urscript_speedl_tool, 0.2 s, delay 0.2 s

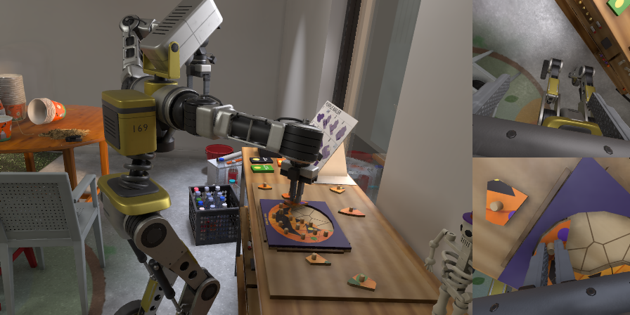R 224 496 1000, 0 100 0, 77 0 -64, 11. L -141 239 1369, 0 100 0, 61 0 -79, 110. Base. Camera 549, 2 34 94, 100 -6 0

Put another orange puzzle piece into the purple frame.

speedl(in_tool([0.005, -0.009, 0.016, 0.00, 0.00, 0.00]), a=5) # right
rq_move(255) # right
speedl(in_tool([0.000, 0.000, 0.000, 0.00, 0.00, 0.00]), a=5) # left
rq_move(0) # left
set_base([0.000, 0.000, 0.00])
